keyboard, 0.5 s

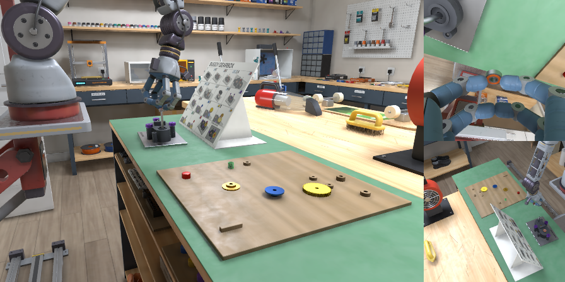R -161 151 894, -23 94 -26, 73 -1 -68, 14, tips 19 -15 131, 18 15 131, -18 7 127, -18 -7 127. Base. Camera 289, 0 27 96, 100 0 0

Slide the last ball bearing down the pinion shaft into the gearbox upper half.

> a16 f11 w86 q4 x14
